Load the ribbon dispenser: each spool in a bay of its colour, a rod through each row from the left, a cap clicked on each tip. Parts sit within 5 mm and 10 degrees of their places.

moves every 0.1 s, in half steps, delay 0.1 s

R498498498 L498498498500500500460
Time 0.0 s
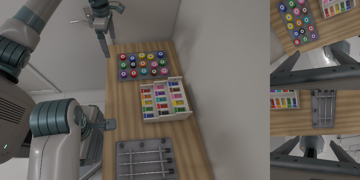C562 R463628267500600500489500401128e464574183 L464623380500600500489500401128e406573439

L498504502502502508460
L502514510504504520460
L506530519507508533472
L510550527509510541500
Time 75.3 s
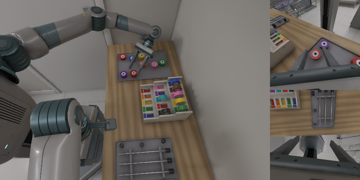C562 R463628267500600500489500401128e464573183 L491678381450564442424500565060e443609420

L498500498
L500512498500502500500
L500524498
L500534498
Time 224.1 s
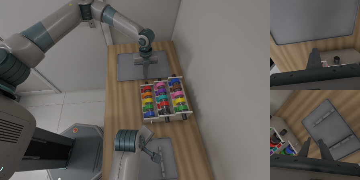C562 R508671267525597503436519426036e474590183 L511676365502598479600500508000e434589414

R476536484453502498500
R483538489459502498500
R488528492471502500500
hold
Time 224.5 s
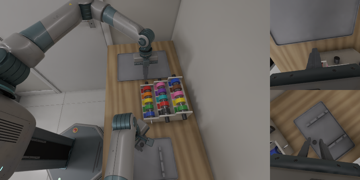C562 R505677266525595480435502424036e476590198 L511676365502598479600500508000e435589414

R495504497494500499500
hold
R498498498
hold
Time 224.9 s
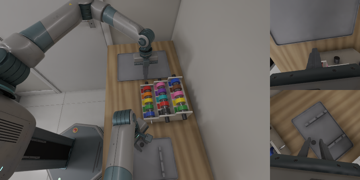C562 R504677265526594478435499424036e476590199 L511676365502598479600500508000e435589414

hold
hold
L498498500
hold
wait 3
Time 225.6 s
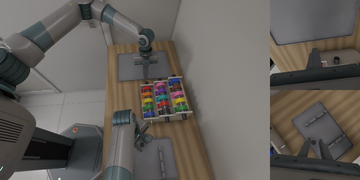C562 R504677265526594478435499424036e476590199 L511676365502598479600500508000e434589414

R496510503
R495522507502502498500
R495532507
R495534505 L498498498
R496532501500502500500
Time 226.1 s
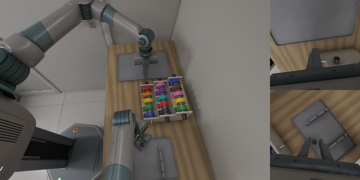C562 R504682267526594478435500424036e476593201 L511676365502598479600500508000e434589414

R498528500
R498518498
hold
R498502498
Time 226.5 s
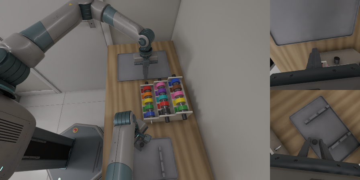C562 R504685267526594477434500425036e475595202 L511676365502598479600500508000e434589414

hold
R498498498500500500464
hold
hold
hold
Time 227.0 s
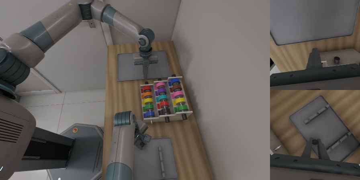C562 R504686267525594477434500425021e475595202 L511676365502598479600500508000e434589414

R500488500504502501500
R500468502513504505500
R502454502523508512500
R505450503532514516500
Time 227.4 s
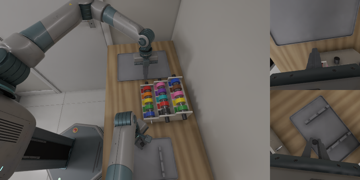C562 R504682267523596482433502426021e475594198 L511676365502598479600500508000e434589414

R507458505539516519500
R510464508541518520500
R510468510541518520500
R511470512541518522500
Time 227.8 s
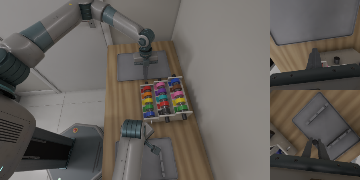C562 R506676268512599501425509434021e474595187 L511676365502598479600500508000e434589414

R511472514543518522500
R513476516543518522500
R515478515543518520500
R516482517543518520500
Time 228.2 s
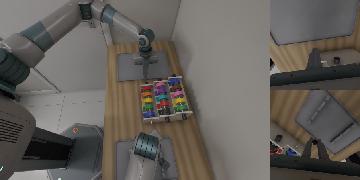C562 R508672271501597523418514445021e472601178 L511676365502598479600500508000e434589414

R516486519543518520500
R516488519543518520500
R517492521543518520500
R517494521541518520500
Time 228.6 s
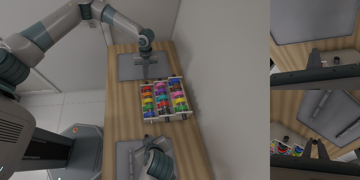C562 R511670274494589545411516457021e469609171 L511676365502598479600500508000e434589414

R515498521541518520500
R515500521543518520500
R513504522543518522500
R513506522543518522500
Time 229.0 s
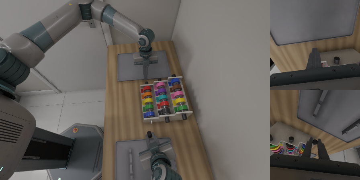C562 R514671278490575565406514469021e466620168 L511676365502598479600500508000e434589414

R511510524543518522500
R511512524541520520500
R509516525541520520500
R507518525543520520500
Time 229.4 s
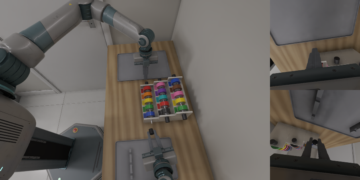C562 R516673282490557581402508482021e461633169 L511676365502598479600500508000e434589414

R503524524541518520500
R501528524539516519500
R500526520530514514500
hold
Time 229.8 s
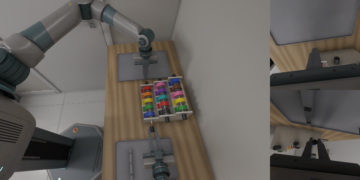C562 R517677286492538592400501491021e454646172 L511676365502598479600500508000e434589414

R499506506
hold
hold
R498498498
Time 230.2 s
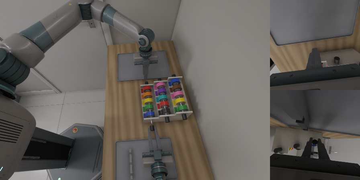C562 R517678287494535594400500494021e453648173 L511676365502598479600500508000e434589414

R498498498
R496496503502498500500 L500504492
R498494509 L505510485
R497494515 L505510476
R498496519 L504506471
R496498521 L501502475
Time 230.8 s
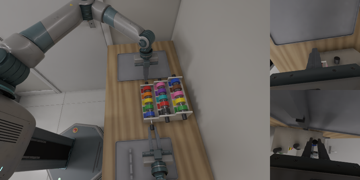C562 R517678289493534594400500493021e453648174 L512677363502598479600500508000e436589413

R494498522
R494498522
R496496521
R497496515
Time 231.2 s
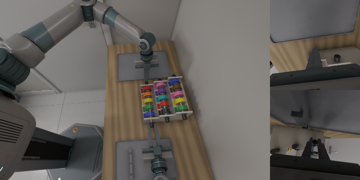C562 R516678292493534594400500493021e454649177 L512678360502598479600500508000e437589412

L498496498500502502500
hold
R498498498
L500498498500500500500
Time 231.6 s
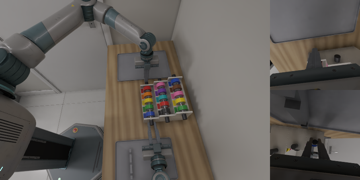C562 R517678294493534594400500493021e454648178 L512678360501598479600500507000e438589412

hold
R497498505 L499498494
R497498513 L499496484
R496498519 L499496476
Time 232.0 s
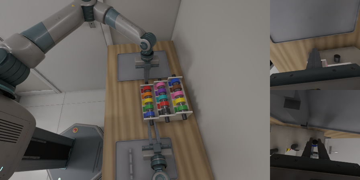C562 R517678294493534594400500493021e454648178 L512678360501598480600500507000e438589412

R494496528 L499496467
R492496532 L501496463
L502496463
R492496532
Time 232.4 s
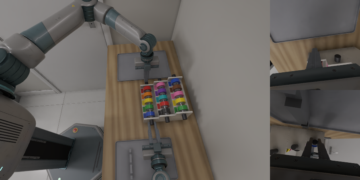C562 R517678294493535594400500493021e455648178 L512678360501599483600501508000e439589411

hold
hold
R491496526 L503494473
R492496520 L500494482
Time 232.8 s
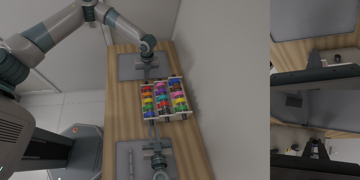C562 R517678294493535593400500493021e455648178 L512678360501599484600501508000e440589411

R492496512 L500494492e496498503
R493496506 L498494498
R494496499 L498496500
R494496491
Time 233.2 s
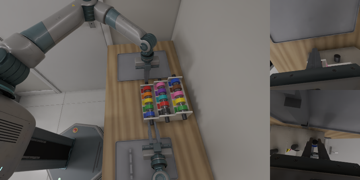C562 R517678294493534594400500493021e454648178 L512678360501598481600501507000e439589412

hold
L498496498
hold
hold
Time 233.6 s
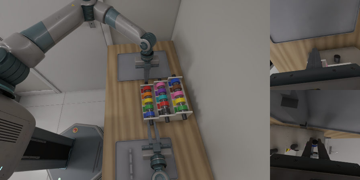C562 R516678294493534594400500493021e454648178 L512678361501598479600500507000e438589412

hold
hold
hold
L497496496
hold
hold
R498498498
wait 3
R497496496500500500515 L496464519
R498492492 L494432542500500500536
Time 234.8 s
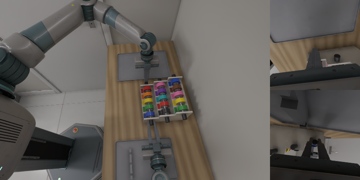C562 R516678294493534594400500493021e454648178 L512678360501598479600500507000e438589412

R501470473 L493398567
R502444451 L491386575
R504420430 L491390573
R504408422 L491402565
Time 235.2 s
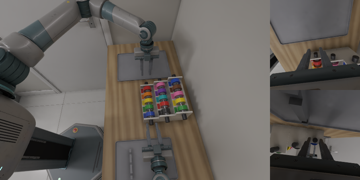C562 R517673290493534594400500493036e454645172 L511663370501598479600500507036e431585416

R506402419 L495432544
R504404422 L497462523
R503410428
R501422436
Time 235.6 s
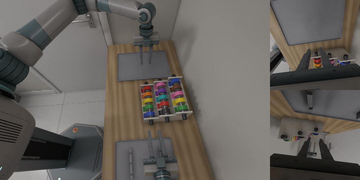C562 R518658277494534594400500493036e454638161 L511653377501598479600500507036e428583417

R499446457
hold
hold
hold
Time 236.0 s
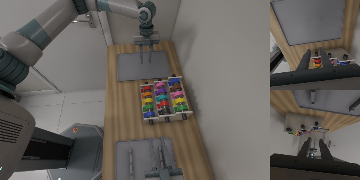C562 R518650271493534594400500493036e454635157 L511653378501598479600500507036e428583417

hold
hold
hold
hold
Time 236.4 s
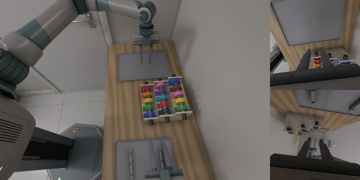C562 R518650271493534594400500493036e454635157 L511653378501598479600501507036e429583417

hold
hold
hold
hold
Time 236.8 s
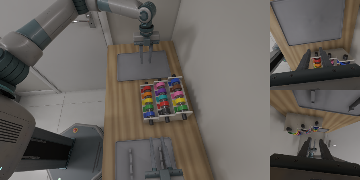C562 R518650271493534594400500493036e454635157 L511653378501598479600500507036e429583417

done
